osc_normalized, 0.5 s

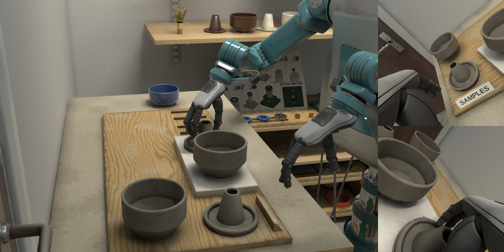R 447 -227 82, 0 0 -100, 97 24 0, 54, tips 15 12 124, 22 82 126, 4 81 126. L 397 152 138, -5 0 -100, -100 0 5, 96, tips 15 12 123, 21 -106 124, 4 -106 125. Camera 917 758 555, -36 -85 -39, -92 39 1

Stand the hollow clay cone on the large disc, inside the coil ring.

[-0.001, -0.044, 0.308, 0.000, 0.000, 0.000, -0.18, -0.001, -0.009, 0.000, 0.000, 0.013, 0.000, 0.006, 0.012, 0.000, 0.000, 0.000, 0.000, 0.000, 0.000, 0.000, -1.00, 0.000, 0.000, 0.000, 0.000, 0.000, 0.000, 0.000, 0.000, 0.000]
